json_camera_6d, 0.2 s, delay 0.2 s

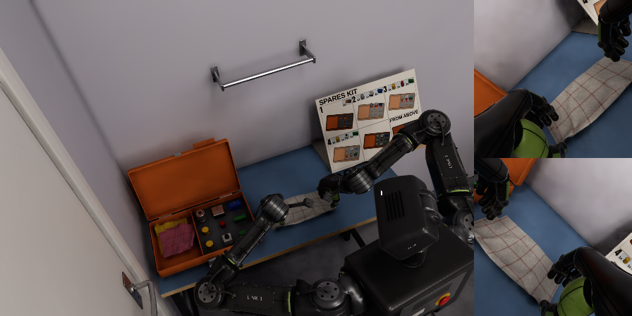R 320 147 1333, 10 69 72, -49 -59 64, 34, tips 15 22 124, 21 71 125, 4 71 125, -12 72 122, -28 74 109. L 151 203 1313, 18 68 71, 10 71 -70, 34, tips 15 -22 125, 21 -71 126, 4 -71 125, -13 -72 122, -27 -74 109. Base. Camera 1152, -15 -70 -69
{"right": {"position": [0.320, 0.147, 1.333], "rotation": [-0.865, 0.416, -0.281, -0.492, -0.590, 0.640], "gripper": 0.034, "thumb": [0.015, 0.022, 0.124], "index": [0.021, 0.071, 0.125], "middle": [0.004, 0.071, 0.125], "ring": [-0.012, 0.072, 0.122], "little": [-0.028, 0.074, 0.109]}, "left": {"position": [0.151, 0.203, 1.313], "rotation": [0.978, -0.197, -0.064, 0.097, 0.710, -0.697], "gripper": 0.034, "thumb": [0.015, -0.022, 0.125], "index": [0.021, -0.071, 0.126], "middle": [0.004, -0.071, 0.125], "ring": [-0.013, -0.072, 0.122], "little": [-0.027, -0.074, 0.109]}, "base": [0.000, 0.000, 0.000]}

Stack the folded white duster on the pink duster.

{"right": {"position": [0.319, 0.142, 1.330], "rotation": [-0.865, 0.415, -0.280, -0.490, -0.586, 0.645], "gripper": 0.034, "thumb": [0.015, 0.023, 0.124], "index": [0.021, 0.071, 0.125], "middle": [0.004, 0.071, 0.125], "ring": [-0.013, 0.072, 0.122], "little": [-0.028, 0.074, 0.109]}, "left": {"position": [0.149, 0.198, 1.311], "rotation": [0.978, -0.198, -0.065, 0.095, 0.703, -0.705], "gripper": 0.034, "thumb": [0.015, -0.022, 0.124], "index": [0.021, -0.071, 0.125], "middle": [0.004, -0.071, 0.125], "ring": [-0.013, -0.071, 0.122], "little": [-0.027, -0.073, 0.109]}, "base": [0.000, 0.000, 0.000]}
